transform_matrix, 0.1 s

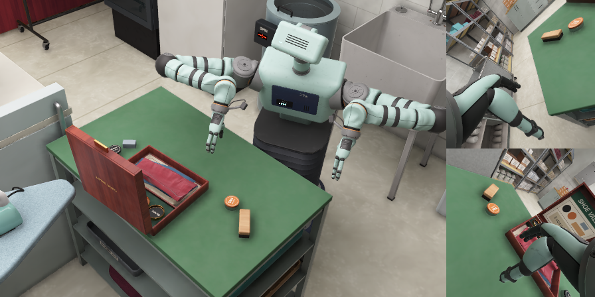R 470 -212 929, -1 0 -100, 100 -6 -1, 76, tips 12 -4 104, 18 84 105, 4 85 105. L 440 227 937, -1 0 -100, -100 0 1, 81, tips 13 11 103, 18 -89 104, 3 -90 105. Base. Camera 1726 218 2100, -71 -23 -67, -34 94 4
right matrix: 0.062 0.998 -0.006 0.470 0.998 -0.062 0.003 -0.212 0.002 -0.007 -1.000 0.929; gripper: 0.076; thumb: 0.012 -0.004 0.104; index: 0.018 0.084 0.105; middle: 0.004 0.085 0.105
left matrix: -0.002 -1.000 -0.008 0.440 -1.000 0.002 0.002 0.227 -0.002 0.008 -1.000 0.937; gripper: 0.081; thumb: 0.013 0.011 0.103; index: 0.018 -0.089 0.104; middle: 0.003 -0.090 0.105
base: 0.000 0.000 0.000

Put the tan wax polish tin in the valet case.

right matrix: 0.148 0.989 0.004 0.508 0.989 -0.148 -0.001 -0.183 -0.001 0.004 -1.000 0.921; gripper: 0.074; thumb: 0.012 -0.004 0.105; index: 0.018 0.082 0.105; middle: 0.004 0.082 0.105
left matrix: -0.003 -1.000 -0.009 0.440 -1.000 0.003 0.001 0.227 -0.001 0.009 -1.000 0.937; gripper: 0.080; thumb: 0.013 0.010 0.103
